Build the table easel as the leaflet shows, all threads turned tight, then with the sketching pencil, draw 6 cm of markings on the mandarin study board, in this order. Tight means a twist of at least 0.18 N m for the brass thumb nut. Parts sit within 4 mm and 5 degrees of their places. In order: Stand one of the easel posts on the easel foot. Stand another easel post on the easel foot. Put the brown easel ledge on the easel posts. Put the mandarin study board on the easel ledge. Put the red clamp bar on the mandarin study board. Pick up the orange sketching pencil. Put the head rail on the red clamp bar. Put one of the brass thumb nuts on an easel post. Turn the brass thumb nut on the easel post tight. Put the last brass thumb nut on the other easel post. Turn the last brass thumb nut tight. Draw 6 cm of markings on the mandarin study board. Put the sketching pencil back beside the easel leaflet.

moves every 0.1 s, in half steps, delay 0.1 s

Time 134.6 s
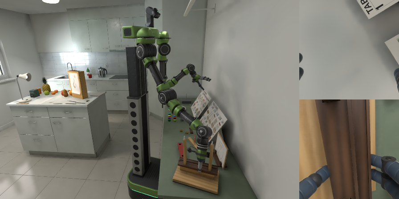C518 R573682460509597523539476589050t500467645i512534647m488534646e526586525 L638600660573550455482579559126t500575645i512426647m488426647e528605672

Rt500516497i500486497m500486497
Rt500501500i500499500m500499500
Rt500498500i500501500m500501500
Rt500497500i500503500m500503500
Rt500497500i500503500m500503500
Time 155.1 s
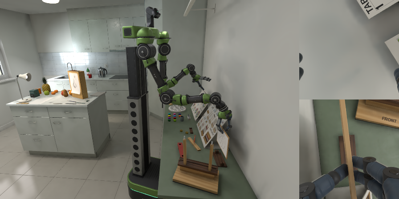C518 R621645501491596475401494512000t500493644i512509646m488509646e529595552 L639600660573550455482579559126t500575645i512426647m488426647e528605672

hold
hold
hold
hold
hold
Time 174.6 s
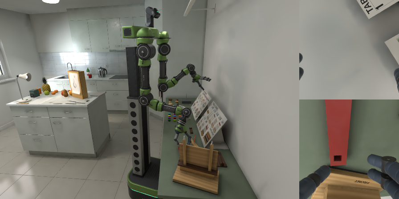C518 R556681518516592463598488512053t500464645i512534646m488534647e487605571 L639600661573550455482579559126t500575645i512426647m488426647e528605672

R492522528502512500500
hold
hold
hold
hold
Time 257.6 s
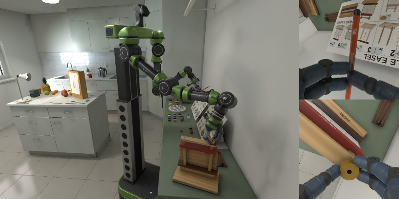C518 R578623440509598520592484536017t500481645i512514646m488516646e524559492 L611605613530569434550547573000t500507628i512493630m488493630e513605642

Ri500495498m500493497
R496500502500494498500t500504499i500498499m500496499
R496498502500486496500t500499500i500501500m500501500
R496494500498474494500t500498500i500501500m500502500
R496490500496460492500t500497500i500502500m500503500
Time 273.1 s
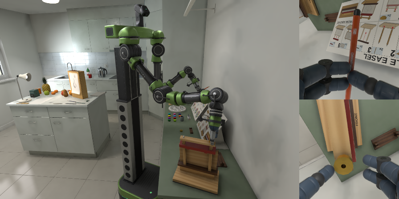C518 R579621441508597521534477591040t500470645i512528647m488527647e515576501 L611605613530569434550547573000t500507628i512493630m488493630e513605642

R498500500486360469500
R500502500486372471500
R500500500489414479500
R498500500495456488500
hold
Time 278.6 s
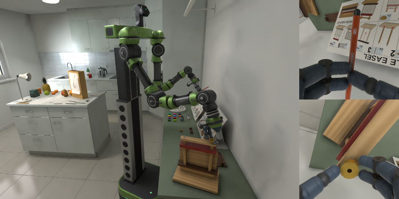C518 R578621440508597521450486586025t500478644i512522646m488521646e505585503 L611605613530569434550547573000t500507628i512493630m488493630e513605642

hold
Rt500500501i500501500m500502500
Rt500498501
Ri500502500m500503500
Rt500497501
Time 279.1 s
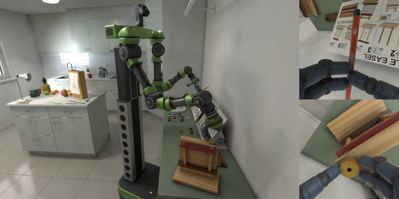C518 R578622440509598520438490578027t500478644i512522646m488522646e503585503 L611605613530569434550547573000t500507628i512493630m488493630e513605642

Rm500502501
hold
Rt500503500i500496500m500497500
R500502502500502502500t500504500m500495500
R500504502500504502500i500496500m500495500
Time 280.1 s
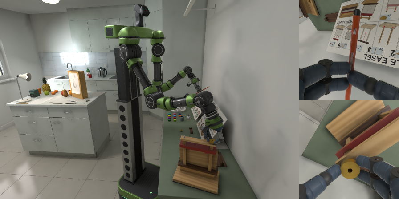C518 R578622440509598520446488583019t500481645i512517646m488518646e505585503 L611605613530569434550547573000t500507628i512493630m488493630e513605642

R498498502509604523500t500515493i500488495m500488495
R498496502511628527500t500515494i500487495m500487495
R498496500510638531500t500518492i500484494m500484494
R500496500510640531500t500522490i500482493m500481493
R498496500510642531500t500524489i500480492m500479492
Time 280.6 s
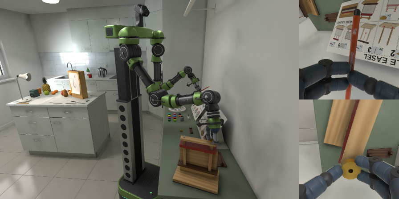C518 R578623440509597522511477597016t500483644i512516646m488517646e511580502 L611605613530569434550547573000t500507628i512493630m488493630e513605642

R498496502510642533500m500480492
R496494502510634531500t500523489
R494494502509596525500i500481492m500481492
Rt500522490
R494494502502520506500
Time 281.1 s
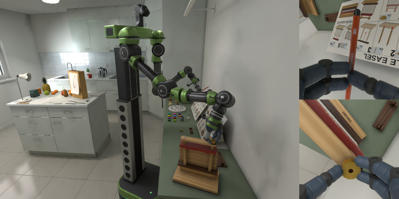C518 R578623440509597521588482544015t500484644i512516646m488516646e523563493 L611605613530569434550547573000t500507628i512493630m488493630e513605642

hold
Ri500482493m500482493
Rt500521491
hold
R498496502500496500500t500513495i500489496m500489496
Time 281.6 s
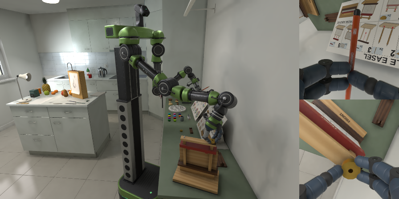C518 R578622440509597521592484536016t500483644i512516646m488516646e524560492 L611605613530569434550547573000t500507628i512493630m488493630e512605642

R498496502498490498500t500502499i500498499m500498499
R498496502498482496500t500499500i500501500m500501500
R498494502496472494500t500498500i500503500m500503500
R498492502497452490500t500497500i500503500m500504500
R498492502493418482500i500503500
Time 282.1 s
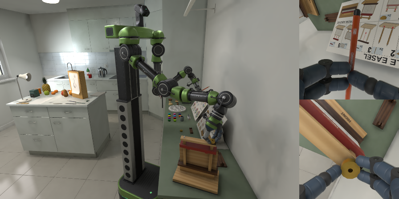C518 R578622440509597521587483546021t500480644i512519646m488519646e522564494 L611605613530569434550547573000t500507628i512493630m488493630e512605642

R498496502489388477500
R496498502487370473500
R496498500486362471500
R496498500486360469500
R498500500486360469500i500501500m500501500
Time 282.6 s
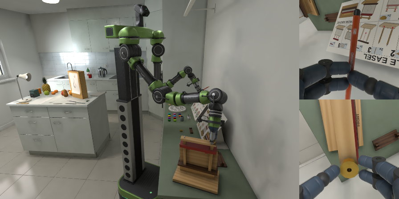C518 R578621440508597522532477592025t500478644i512521646m488521646e515576500 L611605613530569434550547573000t500507628i512493630m488493630e513605642

R498502502486360469500
R498502500486376471500
R500500500489418479500m500501500
hold
hold
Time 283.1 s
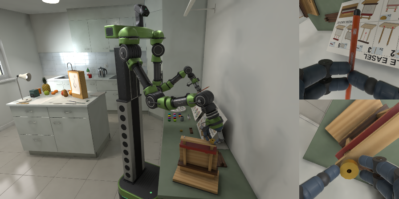C518 R578622440508598520443488581026t500478644i512522646m488522646e504585503 L611605613530569434550547573000t500507628i512493630m488493630e513605642

Rt500498500i500501500m500501500
Rt500498501
Rt500497501i500502500
Rm500501500
R496500502
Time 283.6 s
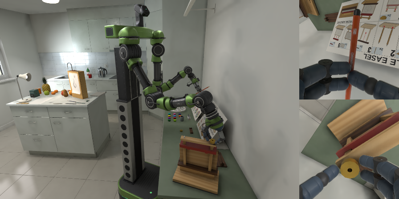C518 R578622439509598520438490578029t500476645i512523646m488523646e504585503 L611605613530569434550547573000t500507628i512493630m488493630e513605642

hold
hold
hold
hold
hold
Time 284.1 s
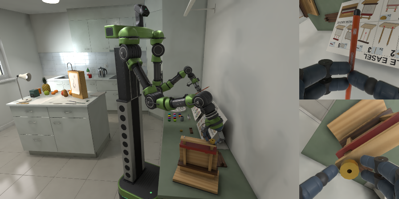C518 R578622439509598520438490578031t500475645i512524646m488524646e504585503 L611605613530569434550547573000t500507628i512493630m488493630e513605642

hold
hold
hold
R500500502502502500500t500505500i500496500m500496500
R502500504502504502500
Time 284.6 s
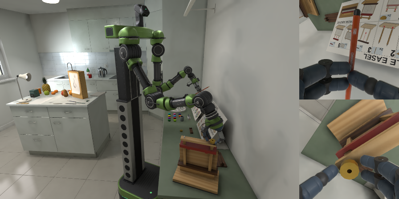C518 R578622439509598520438490578031t500475645i512524646m488524646e504585503 L611605613530569434550547573000t500507628i512493630m488493630e513605642

R502500504502508502500
R500500504500512504500t500504500i500496500m500496500
R498500502502522504500t500499500i500496500m500496500
R496498504504536508500t500501500i500501500m500501500
R496498504507570514500t500511496i500493498m500492498
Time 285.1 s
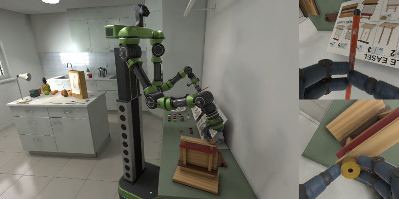C518 R578622440509598520446488583022t500480645i512518646m488519646e505585503 L611605613530569434550547573000t500507628i512493630m488493630e513605642

R498498504509602523500t500523490i500485494m500484494
R498498502511626527500t500525488i500482493m500482493
R498496500510638531500i500481492m500482492
R498496500510642531500t500523489i500480492m500481492
R498494500510642533500t500522490m500482493
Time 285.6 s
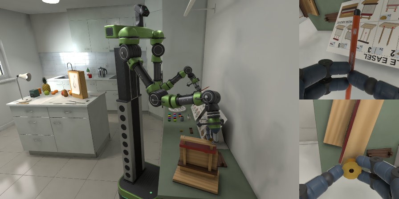C518 R578623440509597522521477595016t500484644i512518646m488517646e514577501 L611605613530569434550547573000t500507628i512493630m488493630e513605642

R498494502510642533500t500521490
R496494502510634531500
R494494502507596522500i500482493m500483493
R494494502503552514500
R496494502502520506500t500518492i500484494m500485494
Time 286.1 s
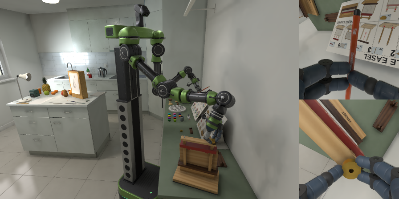C518 R578623440509597521590483540016t500484644i512517646m488517646e524561493 L611605613530569434550547573000t500507628i512493630m488493630e512605642

R496494502t500513495i500487496m500489496
hold
hold
Ri500488496
R498496502500498500500t500511496i500491497m500492497
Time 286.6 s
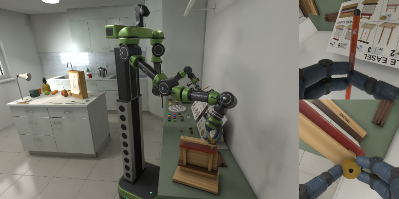C518 R578623440509597521592484536016t500483644i512517646m488517646e524560492 L611605613530569434550547573000t500507628i512493630m488493630e512605642

R498494502500492498500t500504499i500497499m500497499
R496494502498486496500t500499500i500501500m500501500
R496492502496474494500t500498500i500502500m500502500
R496494502496462492500t500497500i500503500m500503500
R498494502493430486500t500497500i500504500m500504500
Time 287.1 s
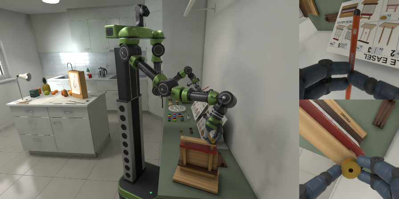C518 R578622440509597521589483542020t500481645i512519646m488518646e523562493 L611605613530569434550547573000t500507628i512493630m488493630e512605642

R498496502491398477500i500503500
R498498502487372473500m500502500
R498498500486362471500
R498498500486360471500t500500499
R498500500486360469500
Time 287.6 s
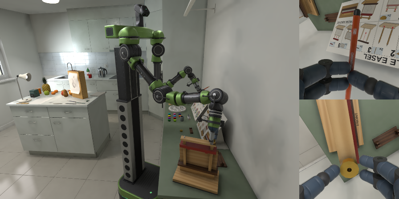C518 R578622440509597522537477590027t500478645i512523646m488522646e515576500 L611605613530569434550547573000t500507628i512493630m488493630e513605642

R498500502486360469500
R498502502486368469500
R498500500489404477500
R498500500
hold
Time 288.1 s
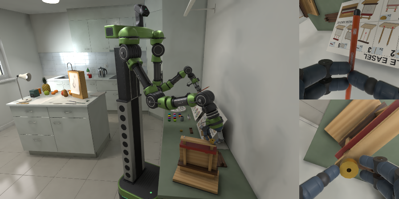C518 R578622440508598521445487583027t500478644i512523646m488522646e505585503 L611605613530569434550547573000t500507628i512493630m488493630e513605642

Rt500499501
Rt500498501m500501500
Rt500498501i500501500
Rt500498501m500502501
hold
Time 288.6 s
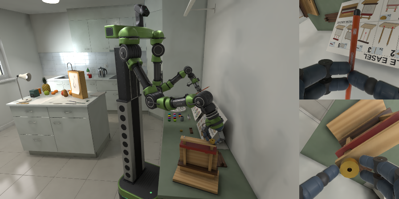C518 R578622440509598520438489578029t500477645i512523646m488523646e504585503 L611605613530569434550547573000t500507628i512493630m488493630e513605642

hold
hold
R498500502500502500500t500505500i500496500m500495500
R498502502500504500500
R498502502500508502500t500505500m500494500
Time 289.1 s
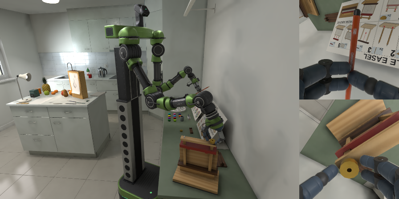C518 R578622440509598520439489578028t500477646i512522646m488522647e504585503 L611605613530569434550547573000t500507628i512493630m488493630e513605642

R498500502500514502500t500504500i500496501m500495500
R498498502502522504500t500501500i500500501m500499500
R498498502504536508500t500512496i500493498m500491497
R498500504507570516500t500521490i500485494m500483493
R498498504509602523500t500522489i500484493m500482492
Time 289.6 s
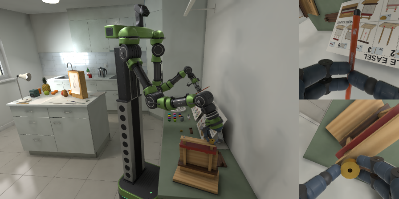C518 R578623440509597521452486587018t500482645i512518646m488518647e506584503 L611605613530569434550547573000t500507628i512493630m488493630e513605642

R498496502511626527500t500519492i500485494m500484494
R498496500510638529500t500516494i500486495
R498496500510642531500
R498494500510642533500t500517493m500485495
R498494502512642533500t500516493m500486495
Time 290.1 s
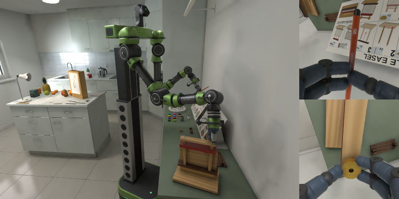C518 R578623440510597521541476588016t500484644i512517646m488517646e516574499 L611605613530569434550547573000t500507628i512493630m488493630e513605642

R496494502510634531500i500487495
R494494502507596522500
R492494502503552514500t500515494i500488496m500487495
R494494502
Rt500510497i500492498m500491497
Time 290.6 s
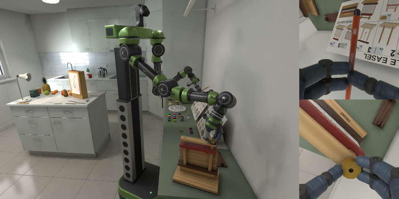C518 R578623440509598520592484537016t500484644i512517646m488517646e524561492 L612605613530569434550547573000t500507628i512493630m488493630e512605642

hold
hold
Rt500510496
R498496502500498498500t500506498i500495499m500495499
R498496502500492498500t500502500i500499500m500499500
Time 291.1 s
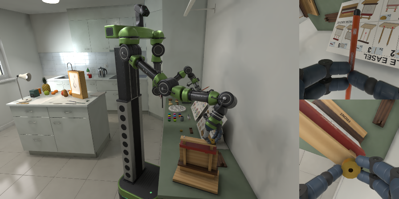C518 R578622440508598521592485536017t500483645i512517646m488517646e524560492 L611605613530569434550547573000t500507628i512493630m488493630e512605642

R498494502498484496500t500499500i500501500m500501500
R498494502498474494500t500498500i500502500m500502500
R498492502497456490500t500497499i500503499m500503499
R498494502493422484500t500495500i500505500m500505500
R498496502489390477500t500494500m500505500
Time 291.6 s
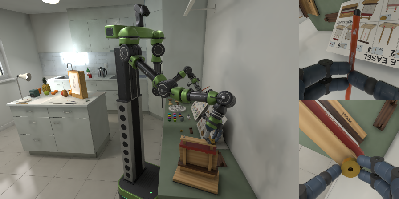C518 R578622440509597521583481552023t500480645i512520646m488520646e521566495 L611605613530569434550547573000t500507628i512493630m488493630e512605642

R498498502487370473500i500503500
R498498502486362471500t500498500m500502500
R496498500486360469500
R496500500486360469500
R498502500486360469500
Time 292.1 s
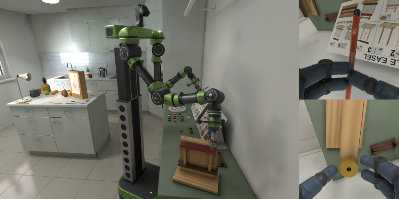C518 R578622440508597522513477597032t500475645i512524646m488524647e512579502 L611605613530569434550547573000t500507628i512493630m488493630e513605642

R498502500486374471500
R500500500489414479500
R498498500495456488500
hold
R498500502
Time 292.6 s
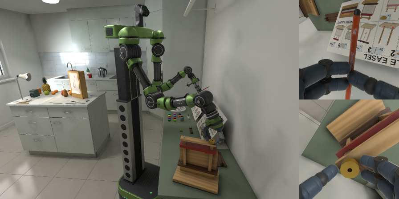C518 R578622440508598520439489579032t500475645i512524646m488524647e504585503 L611605613530569434550547573000t500507628i512493630m488493630e513605642

hold
hold
hold
hold
hold
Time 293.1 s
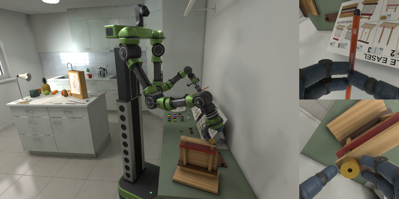C518 R578622440509598520438490578032t500475645i512524646m488524647e504585503 L611605613530569434550547573000t500507628i512493630m488493630e513605642

R498500502500502500500t500505500i500496500m500495500
R498502504500504500500
R500502504502508502500t500505500i500496500m500495500
R500500504502514502500t500505500i500496500m500495500
R500498502502522504500t500501500i500501500m500499500
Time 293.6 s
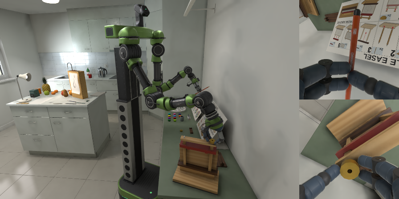C518 R578623440509597520440489579023t500479645i512520646m488520647e504585503 L611605613530569434550547573000t500507628i512493630m488493630e513605642

R498498502504536508500t500511496i500492498m500491497
R498498504507570516500t500521490i500484494m500483493
R496498504509602523500t500526487i500480492m500479491
R498496502511626527500t500522489i500482493m500482493
R498496500510638529500t500522490i500481493m500481493
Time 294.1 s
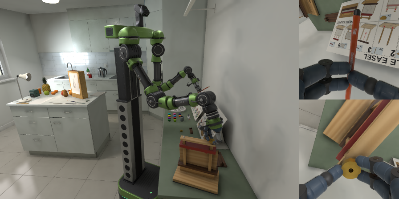C518 R578623440508597522472482594016t500484644i512517646m488517646e507583503 L611605613530569434550547573000t500507628i512493630m488493630e513605642

R500494500510642531500
R498494500510642533500
R498494500510642533500t500521490
R496494500510634531500t500521491i500483493m500482493
R494494502507596522500t500520491m500483493
